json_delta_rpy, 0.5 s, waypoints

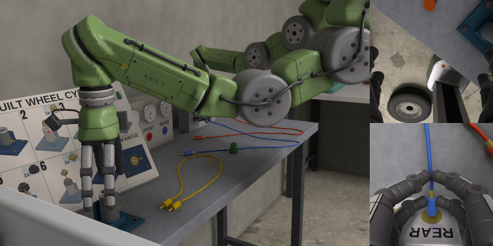R 522 -535 59, -2 -3 -100, 37 93 -3, 0, tips 19 -7 148, 18 8 148, -18 12 145, -18 -12 145. L 535 377 169, 0 0 -100, 28 -96 0, 126, tips 18 74 147, 18 -74 147, -18 -74 147, -18 74 147. Base. Camera 235 976 453, 23 -94 -26, -97 -23 -4

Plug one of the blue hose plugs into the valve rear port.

{"right": {"position": {"x": 18.5, "y": -6.6, "z": 3.7}, "rotation": {"roll": -0.4, "pitch": -0.3, "yaw": 0.0}, "thumb": {"thumb_x": -0.1, "thumb_y": 28.6, "thumb_z": -16.7}, "index": {"index_x": 0.0, "index_y": -38.9, "index_z": -25.9}, "middle": {"middle_x": 0.0, "middle_y": -30.6, "middle_z": -17.6}, "ring": {"ring_x": 0.0, "ring_y": 29.6, "ring_z": -16.8}}, "left": {"position": {"x": 0.0, "y": 0.5, "z": -0.2}}, "base": {"forward": -0.1, "left": 0.1, "turn_left": 0.0}}
